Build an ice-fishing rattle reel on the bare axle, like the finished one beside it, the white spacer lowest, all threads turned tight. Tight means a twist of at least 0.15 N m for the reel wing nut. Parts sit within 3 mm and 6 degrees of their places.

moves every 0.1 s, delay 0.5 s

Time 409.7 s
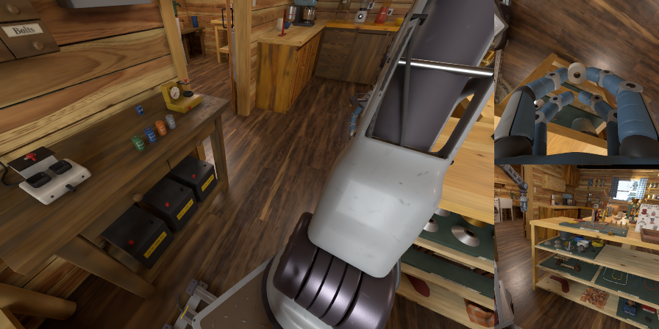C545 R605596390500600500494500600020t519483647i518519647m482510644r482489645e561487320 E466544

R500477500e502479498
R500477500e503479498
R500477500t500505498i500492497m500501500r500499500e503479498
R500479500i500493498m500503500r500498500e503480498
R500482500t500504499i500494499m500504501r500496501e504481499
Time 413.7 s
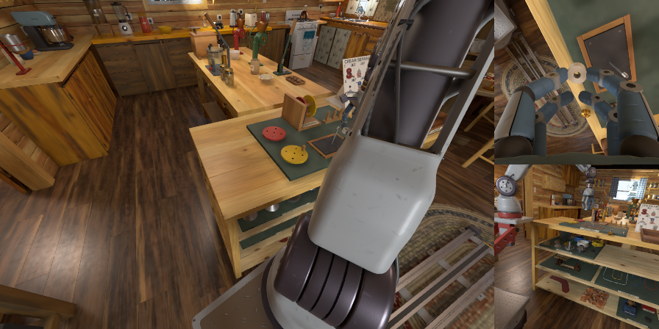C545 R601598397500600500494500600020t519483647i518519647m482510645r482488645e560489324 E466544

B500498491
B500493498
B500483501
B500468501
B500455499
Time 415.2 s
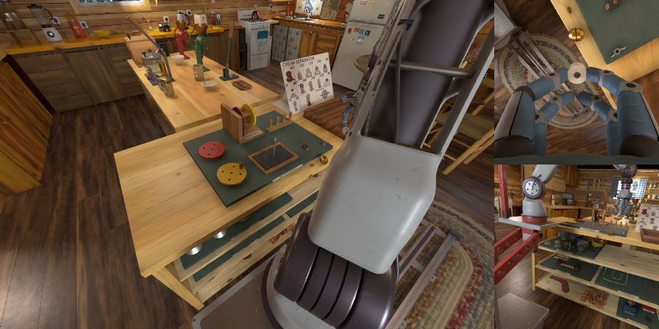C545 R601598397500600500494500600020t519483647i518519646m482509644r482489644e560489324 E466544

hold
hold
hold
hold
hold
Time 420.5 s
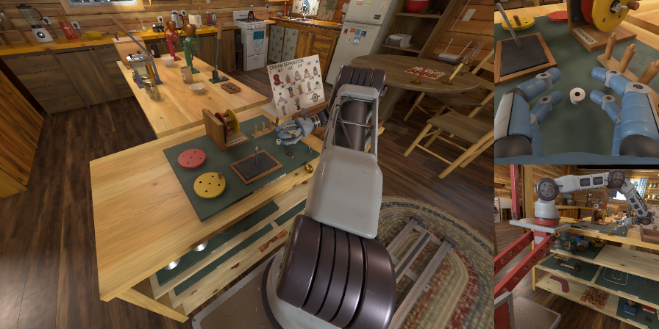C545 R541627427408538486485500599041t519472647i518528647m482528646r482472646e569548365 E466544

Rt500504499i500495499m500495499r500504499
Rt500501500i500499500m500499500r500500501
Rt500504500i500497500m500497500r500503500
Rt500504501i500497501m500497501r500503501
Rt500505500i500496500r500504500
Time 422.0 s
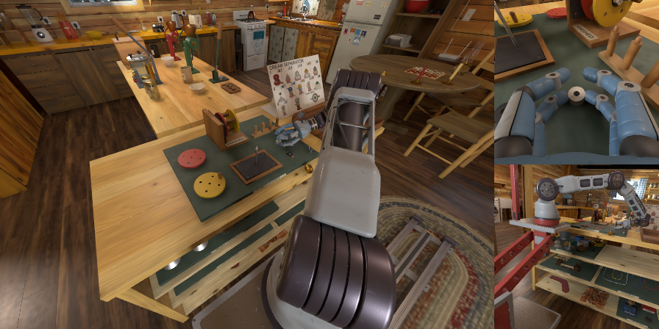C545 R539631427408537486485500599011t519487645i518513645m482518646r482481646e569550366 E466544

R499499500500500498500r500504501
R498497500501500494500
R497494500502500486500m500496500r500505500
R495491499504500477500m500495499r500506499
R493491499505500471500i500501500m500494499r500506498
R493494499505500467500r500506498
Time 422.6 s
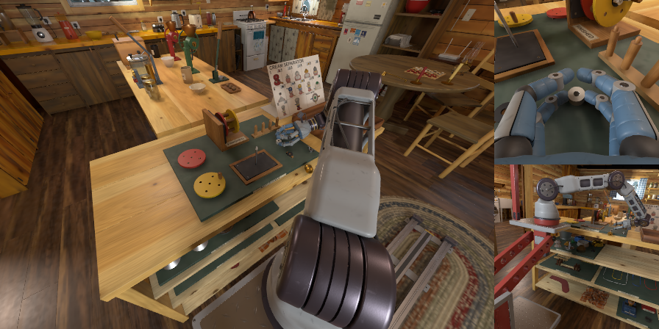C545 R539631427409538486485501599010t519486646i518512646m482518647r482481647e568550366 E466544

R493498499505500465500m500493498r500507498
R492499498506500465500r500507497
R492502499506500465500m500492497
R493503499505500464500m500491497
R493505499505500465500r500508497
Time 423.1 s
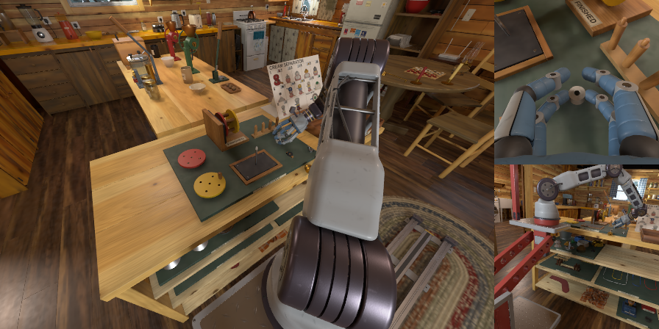C545 R537629427430571489485501599015t519484647i518515647m482519648r482482648e558528361 E466544

R493507499505500467500m500491497
R495509500505500473500m500490496
R496507501503500480500r500509497
R498504500502500488500m500490496r500510496
Rm500490496
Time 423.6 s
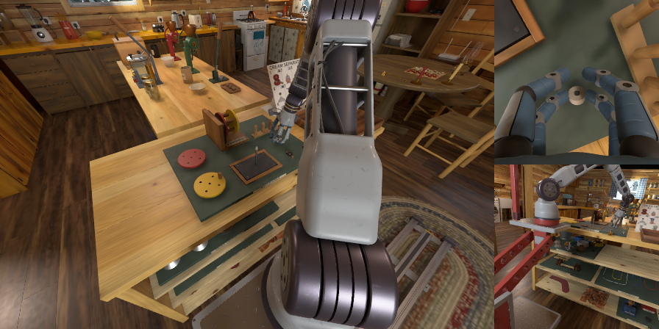C545 R535631426484599497485500599015t519484647i518515647m482518648r482482647e538510354 E466544

Rt500497500i500503500m500493496r500507496
Rt500494500i500507500m500497497r500503497
Rt500491500i500510500m500501497r500499497
Rt500492500m500503498r500497498
Rm500504499r500496499
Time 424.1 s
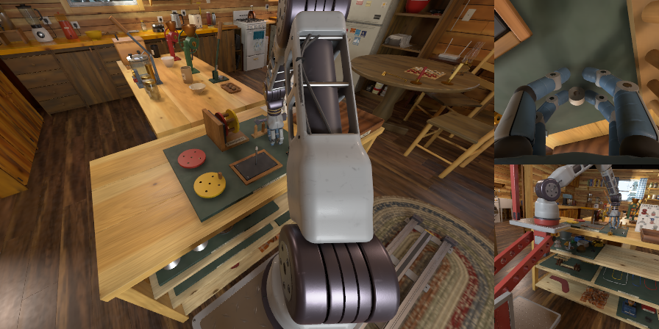C545 R534634426514599503485500599015t519484647i518515647m482518647r482482647e528509353 E466544

Rm500504500r500496500
Rm500505502r500495502
Rm500504502
R501496500499500502500
R501489500499500507500r500499501
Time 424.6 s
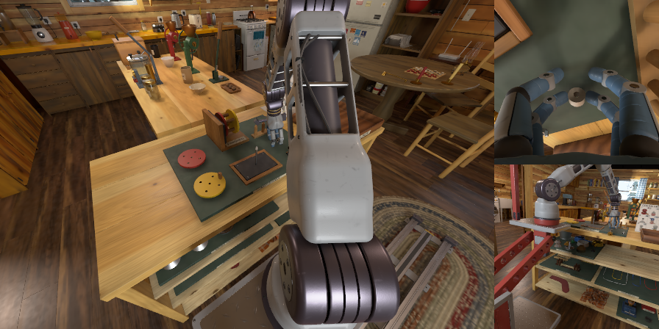C545 R534634426514599502485500599035t519474647i518525647m482520644r482479644e528509354 E466544

R503483501499500510500t500505500i500496500m500498501r500502501
R505482501498500510500t500506500i500494500m500496501r500504501
R514485502498500507500t500506500m500495500r500505500
R529489504t500506500i500494500m500494500r500506500
R535494505t500506500i500494500m500494500r500506500
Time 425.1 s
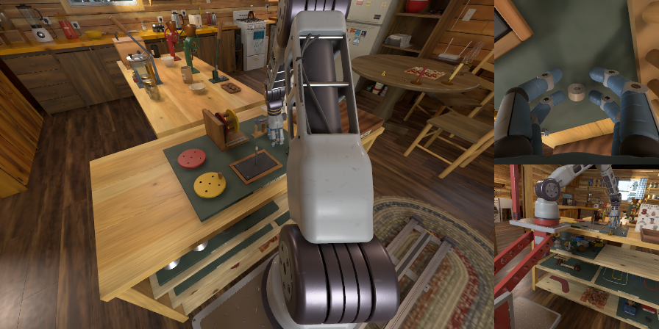C545 R534632426510599502485500599036t519474647i518526647m482525646r482474646e529508353 E466544

R531498505t500506500i500494500m500495500r500506500
R520500503t500506500i500494500m500494500r500506500
R509500501t500506500i500494500m500494500r500506500
Rt500506500i500494500m500494500r500506500
Rt500506500i500494500m500494500r500506500
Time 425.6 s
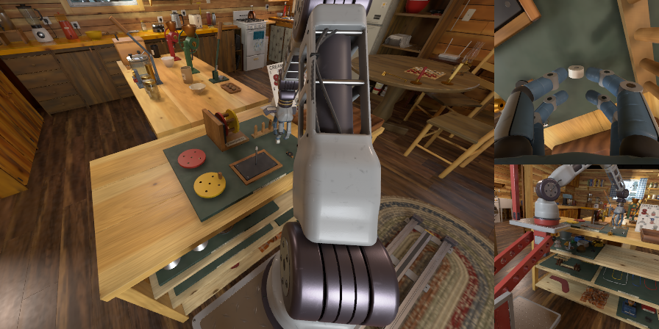C545 R544625427500600500485500599019t519483647i518518647m482519647r482481647e537507351 E466544

Rt500506500i500494500m500494500r500506500
R499500500i500495500m500494500r500506500
R494501499t500504498i500494498m500495498r500506498
R488501498t500505498i500492497m500494498r500506498
R482502497t500504498i500494497m500496498r500504498
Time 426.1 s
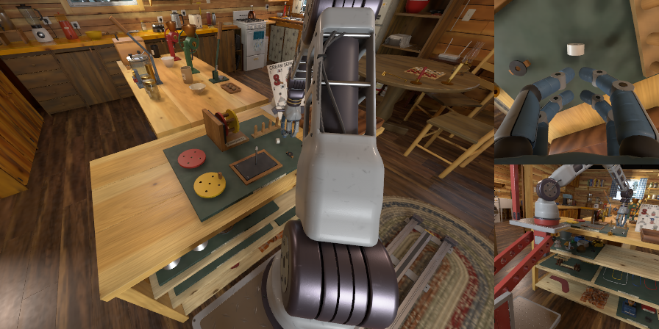C545 R549625428500600500485500599001t519492647i518509647m482511647r482489647e540507352 E466544

R480504496500501500500t500504498i500492497m500495498r500505498
R485507497i500493497
R494508499
R499509500m500494498r500506498
R500509500
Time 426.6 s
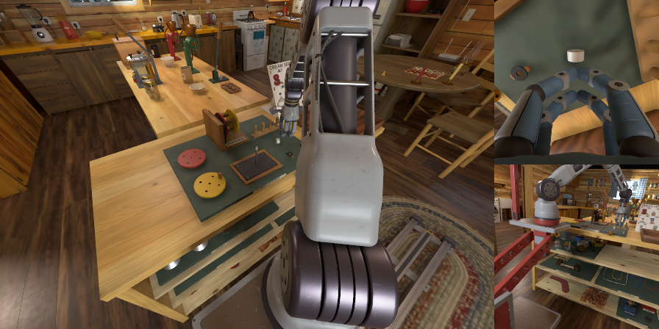C545 R545625428500600500485500599000t519495647i518507648m482507647r482494647e538507352 E466544

hold
Rt500508497i500489495m500491496r500509496
R498504499
R497504499t500509497i500488495
R495504499
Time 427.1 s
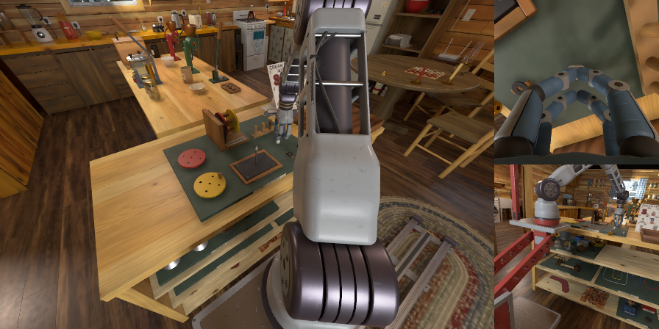C545 R541629427500600500486500599000t519494647i518507647m482506647r482494647e536508353 E466544

R495505499
R494505499
R495506499
R495506499
R496506499
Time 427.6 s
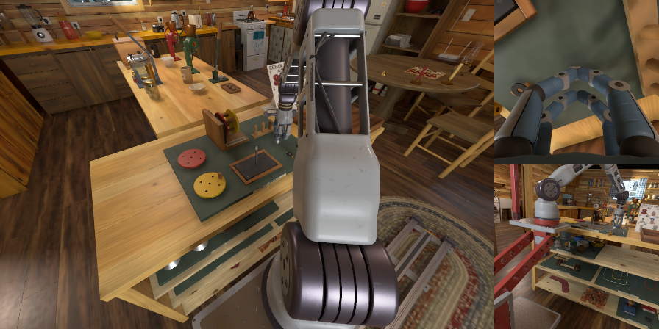C545 R540629427500600500486500599000t518495647i518507647m482506647r482494647e535508353 E466544

R497506499
R497505499t500504498i500492497m500495498r500505498
R495501499
R493499499t500505497i500491496m500494497r500506497
R492497499t500507497i500489495m500491496r500509496
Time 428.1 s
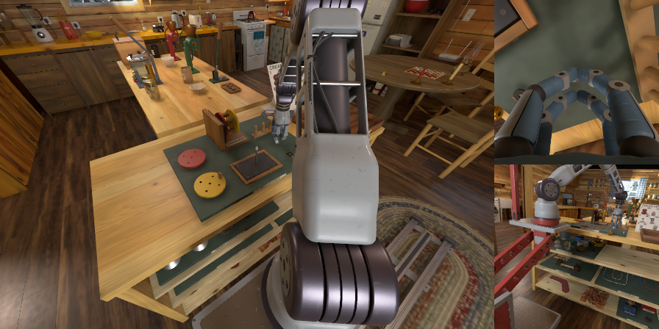C545 R537629426500600500486500599000t519495647i518507647m482506647r482494647e534508353 E466544

R492493499t500507497
R493487499t500500498i500496497m500498497r500502497
R495483499t500488499i500509499m500510499r500489499
R498487500t500486499i500518499m500519500r500481500
Rt500482500i500519500m500518501r500482501
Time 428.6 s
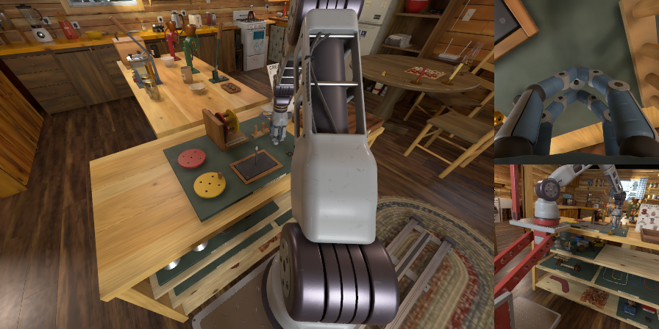C545 R535630426500600500486500599000t519495647i518507647m482506647r482494647e532508353 E466544

Rr500488501
hold
R500500500m500502500
R505501501
R514504502
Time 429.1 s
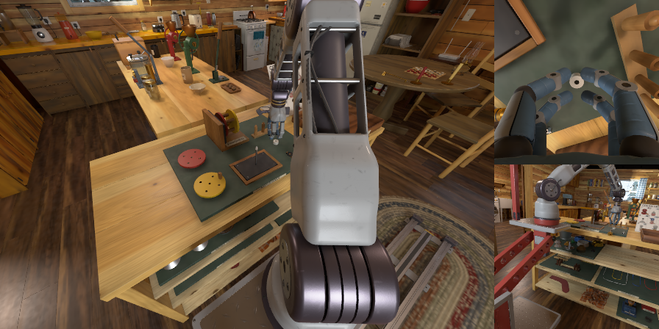C545 R533625426500600500486500599024t519481646i518520646m482521646r482479646e531505350 E466544

R520510503
R518518502
R512521501t500503500i500497500m500498500r500502500
R505519500i500496500m500495499r500505499
R501513500t500500501i500500501m500499500r500502500
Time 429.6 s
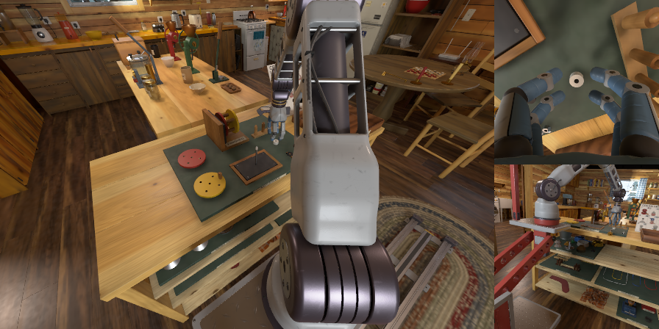C545 R535625426500600500486500599036t519474646i518526646m482526647r482474647e533505351 E466544

Rt500501500i500499500m500499500r500502500
Rr500499500
Rt500502500i500498500m500499500r500501500
Rt500505500i500495500m500496500r500505500
hold
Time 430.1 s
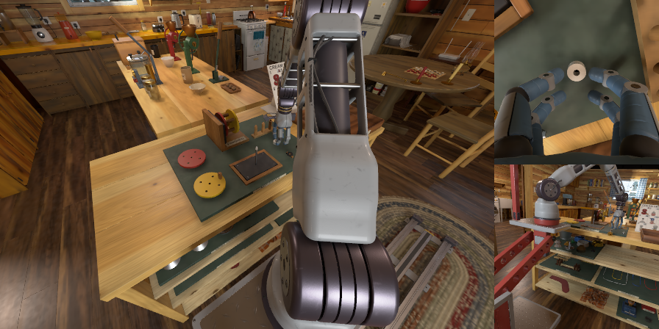C545 R540634426500600500486500599032t519476646i518524646m482523646r482477646e536510354 E466544

Rt500505500i500495500m500496500r500505500
Rt500504500i500495500m500496500r500504500
Rt500501500i500499500m500499500r500501500
Rt500504498i500493497m500494498r500506497
Rt500509496i500487495m500489496r500512495
Rt500511495i500483493m500486494r500514494
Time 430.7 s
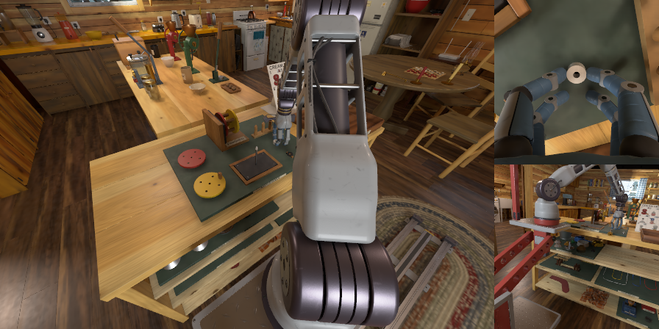C545 R540634426500600500486500599023t519481647i518520647m482520646r482482647e535510354 E466544

Ri500484494m500490496
Rt500511496i500483494m500494498r500506498
hold
hold
R500491500
R499480499
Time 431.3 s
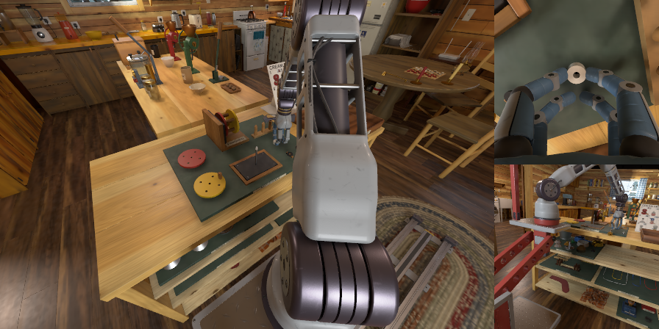C545 R540634426500600500486500599019t519483646i518518646m482508642r482494642e535510354 E466544

R494466490
R487460479i500485495m500497499r500503499
R480458466
R475463456500500500500
R471467450t500510497
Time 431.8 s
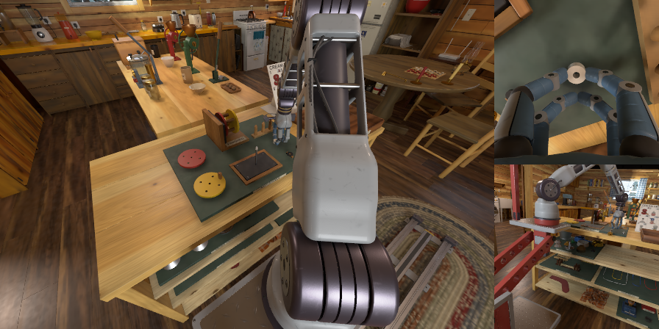C545 R540631426500600500486500599019t519483646i518517646m482507643r482495642e535508353 E466544

R469470448500499500500t500509497i500485495m500497499r500503499
R469474448i500486495m500498499r500502499
R471477450i500487496
R478483462t500508497i500488496m500499500r500501500
R485489474r500501500
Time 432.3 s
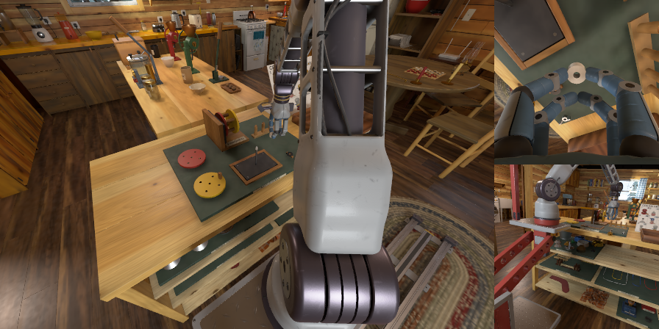C545 R530612409500600501486499599019t519483646i518518646m482508643r482494642e530490334 E466544

R492495488i500489496m500501500r500500501
R497498495500500500500t500507498
hold
Ri500490496r500499499
Rr500499500
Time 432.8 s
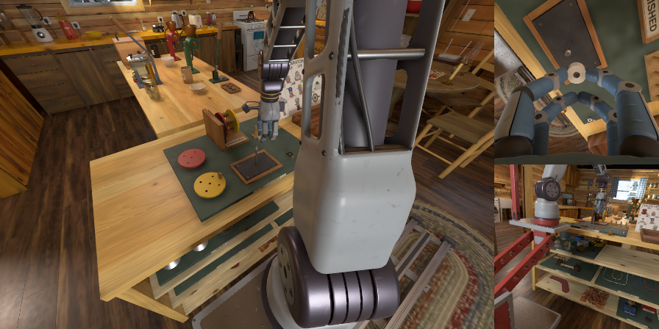C545 R517601388501600501485499599019t519483646i518518647m482508643r482494643e525478315 E466544

R498503500t500507498i500491497m500501501r500498500
R494508499499500500500r500499500
R493512499t500507497i500490497m500500501
R495513499499500500500m500499500
R498511499
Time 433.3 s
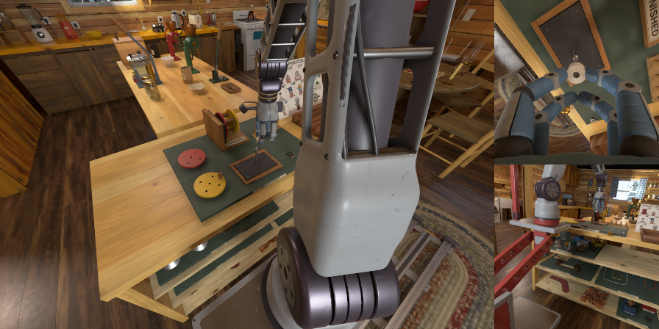C545 R517601386501600501485499599019t519482647i518518646m482509643r482493643e525478313 E466544

R499509500
R500511500t500508497i500489496m500499499r500502499
R500517500i500488496m500498499
R500527500
R500537500m500498499r500502500
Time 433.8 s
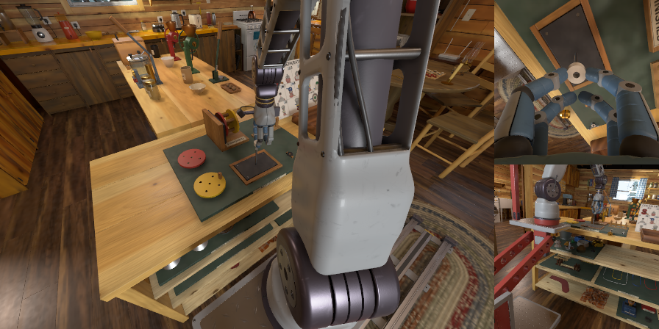C545 R514606386501600500485500599020t519483646i518518646m482509644r482492643e523479317 E466544

R500542500t500509497
R500540500
R500532500t500504499i500494498m500499500r500501500
R500521500t500499500i500499500m500500501r500500499
R500511500i500501500m500501500r500499500
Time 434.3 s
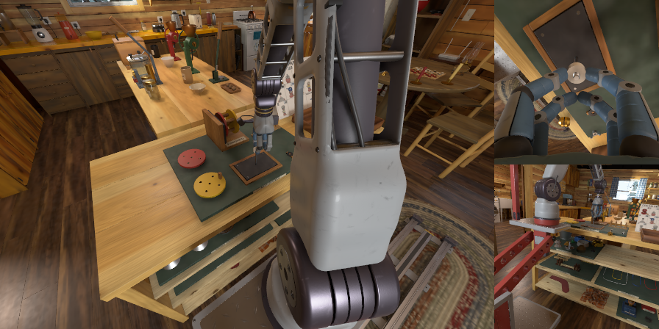C545 R514617386501600500485501599019t519483646i518518646m482508643r482494643e522483324 E466544

Rt500499500r500498500
Ri500501500m500502500
Rt500499500i500501500m500502500r500498500
Rt500495500i500505500m500506501r500494501
Rt500492500i500507500m500512502r500486502
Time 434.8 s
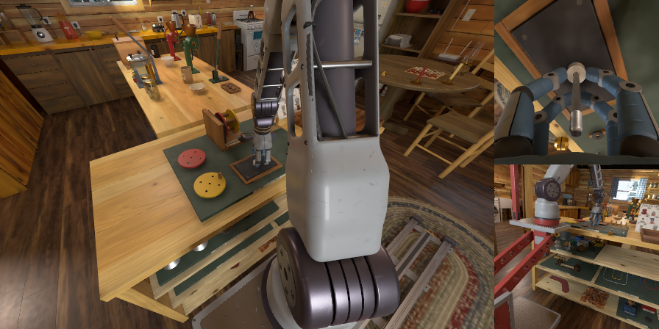C545 R514631386501600500485500599022t519481647i518519647m482509644r482493643e521490333 E466544

Rt500494500m500513502r500486503
Rt500498500i500503500m500510502r500489502
R500499500i500500499
R500490500t500497500i500503500m500506501r500493501
R500478500t500494500i500506500m500509501r500491501
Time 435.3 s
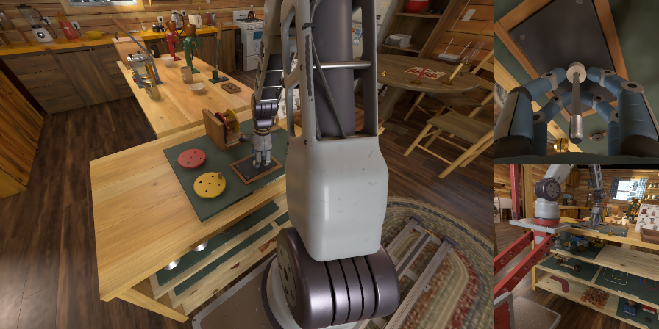C545 R514631386501600500485500599031t519476647i518523647m482515644r482487644e521490334 E466544

R499459500t500491500i500510500m500511500r500489500
R496446501t500490500i500511500m500512500r500488500
R484439502t500489500i500512500m500512500r500488500
R471443503t500489500i500512500m500512500r500488500
R456452504t500489500i500512500m500512500r500488500
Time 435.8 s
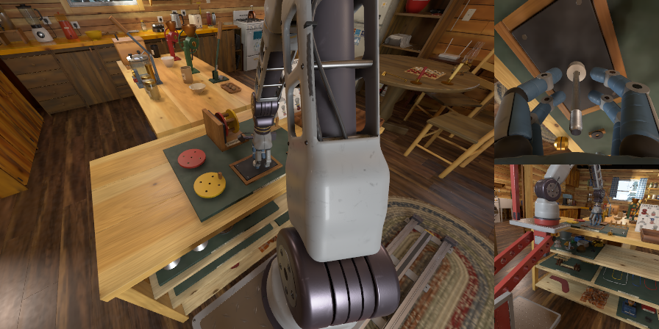C545 R514627386501600500485500599041t519471647i518528647m482527647r482472647e521488331 E466544

R447462505t500489500i500512500m500512500r500488500
R440473506t500489500i500512500m500512500r500488500
R437481507t500489500i500511500m500512500r500488500
R434492507t500487500i500511500m500511500r500489500
R433500507500500501500t500489500i500511500m500511500r500489500
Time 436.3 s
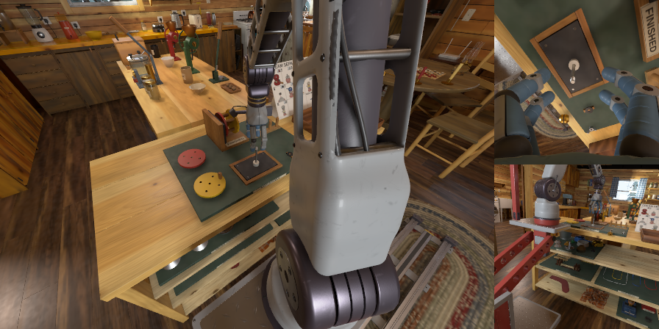C545 R504600387501600500485500599075t519454647i518545647m482545647r482455647e519479315 E466544

R434510507t500492500i500512500m500511500r500489500
R436518506t500492500i500509500m500509500r500491500
R441530506500500501500
R448539505m500502500r500498500
R459550504
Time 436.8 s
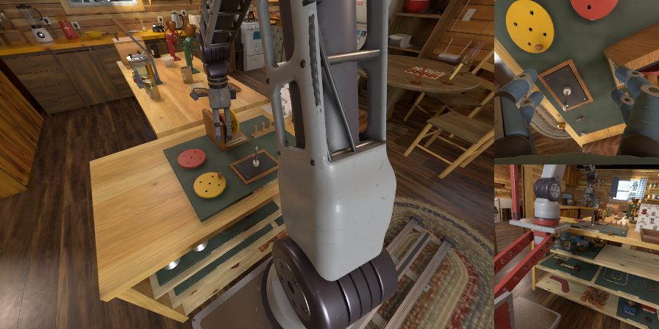C545 R472592391501600500485500599112t519435647i518563647m482563647r482437647e507482317 E466544

R471553503
R484546502
R493532501
R498515500
R500506500
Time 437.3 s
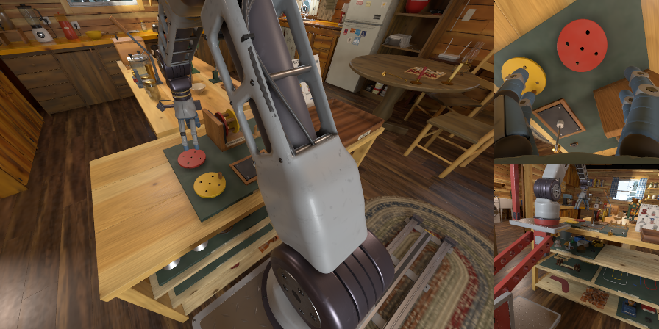C545 R444608393501600500485501599126t519427647i518572647m482573647r482428647e489495328 E466544

hold
hold
hold
R501507503
R501514505
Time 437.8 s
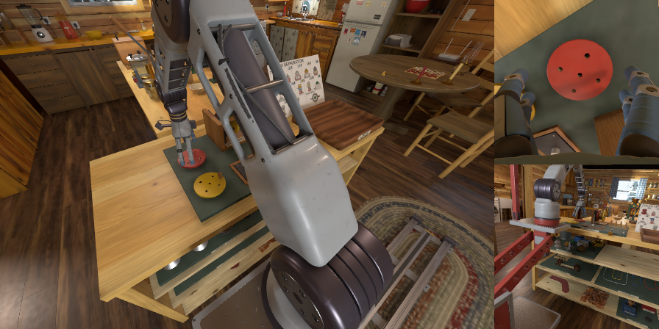C545 R439622394500600500485500599126t519427647i518572647m482573647r482427647e484502333 E466544

R501522504
R500524502t500501500i500499500m500499500r500501500
R500521501t500505500i500495500m500496500r500505500
R500514500t500508500i500492500m500492500r500508500
R500506500t500510499i500490499m500490499r500510499
Rt500504501i500498501m500498501r500503501
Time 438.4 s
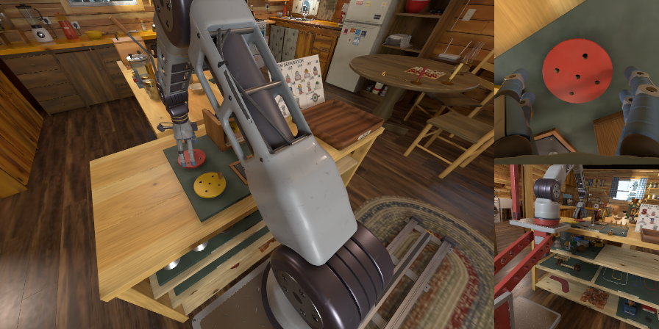C545 R440627395500600500485500599126t519427647i518572647m482573647r482427647e483505335 E466544

Rt500508502i500486503m500486503r500515503
Rt500518503i500469503m500469503r500531503
Rt500526502i500457500m500458500r500542500
Rm500460500
hold
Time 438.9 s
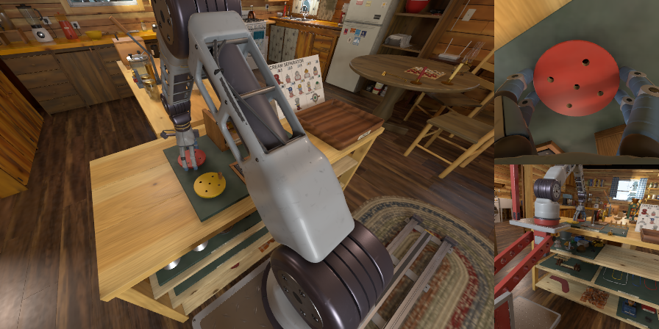C545 R440633395500600500485500599112t519436647i518564647m482564647r482436647e481508338 E466544

hold
Ri500460499
R500501499i500461500m500462501r500540500
hold
Rt499524501i500462500m500464500r500539500
hold
Rt499523501i500463500r500538500
Rm500465501
R500496500t499522502i500465501m500466501r500537501
R500486500r500536501
R500468500t499521502m500467501
R501450500i500466501
R509439499
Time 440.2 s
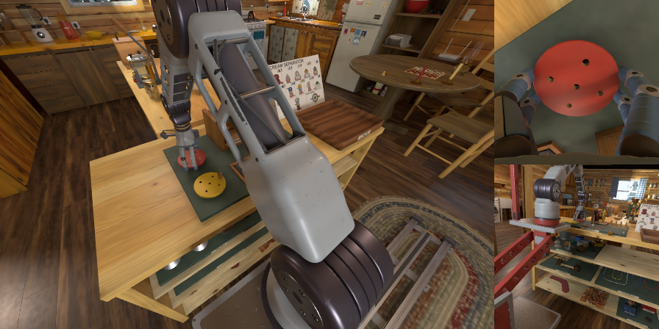C545 R440633395500600500485500599107t519438648i518561648m482561648r482438648e481508338 E466544

R522438498
R537445496
R548455494
R556466492500499500500
R562474492
